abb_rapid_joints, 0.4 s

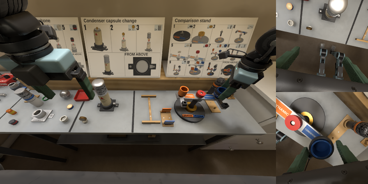R joints 151 64 -114 105 -78 89 166, 492 -369 165, 0 0 -100, 80 -61 0, 69. L joints 151 50 -90 124 -62 97 -104, 383 199 261, 0 0 -100, 0 -100 0, 110. Torso joints 327. Base. Head 1 49. Camera 218 1 465, 66 1 -75, 2 -100 0
T_ROB_R: MoveAbsJ [151.0,63.7,-113.6,105.2,-77.7,89.1,166.1], vmax, fine, tool0;
T_ROB_R: g_MoveTo 69.5;
T_ROB_L: MoveAbsJ [151.4,50.0,-89.9,124.1,-61.8,97.5,-104.0], vmax, fine, tool0;
T_ROB_L: g_MoveTo 110.0;
Set_torso [327.1];
Set_base [0.0,0.0,0.0];
Set_head [1.1,48.8];

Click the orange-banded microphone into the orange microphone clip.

T_ROB_R: MoveAbsJ [152.7,62.9,-110.7,102.7,-75.6,93.4,157.6], vmax, fine, tool0;
T_ROB_L: MoveAbsJ [151.4,49.9,-89.9,124.0,-61.8,97.5,-104.0], vmax, fine, tool0;
Set_head [1.2,48.7];
